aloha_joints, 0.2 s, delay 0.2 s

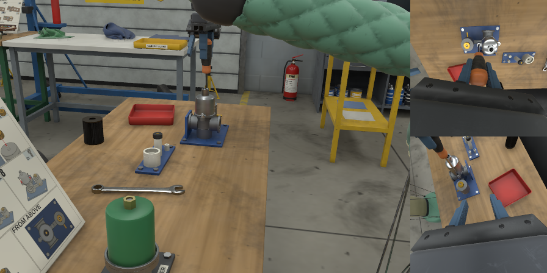R joints 97 54 -91 93 -52 69 123, 836 -247 226, -1 66 -75, 100 1 0, 50. L joints 106 20 -94 95 105 -91 -113, 756 -78 255, -1 0 -100, 12 99 0, 29. Torso joints 564. Camera 399 1098 467, 27 -89 -36, -95 -30 2
[1.848, 0.353, -1.632, 1.649, 1.829, -1.583, -1.976, 0.26, 1.685, 0.951, -1.586, 1.618, -0.916, 1.211, 2.141, 0.46, 0.564]

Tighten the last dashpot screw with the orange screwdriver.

[1.828, 0.350, -1.610, 1.651, 1.804, -1.602, -2.289, 0.00, 1.685, 0.950, -1.586, 1.617, -0.915, 1.211, 2.141, 0.46, 0.564]
